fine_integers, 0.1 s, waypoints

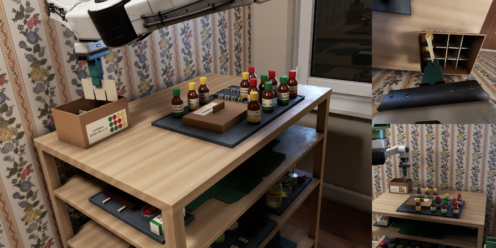R 938 84 158, 0 0 -100, -30 96 0, 2. Base. Camera 50 644 412, 64 -67 -38, -74 -66 -8
93830,8352,15844,-4695,31056,-68,172,0,0,0

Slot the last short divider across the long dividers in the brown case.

93830,8352,12844,-1251,31402,-46,0,46,-8,-1
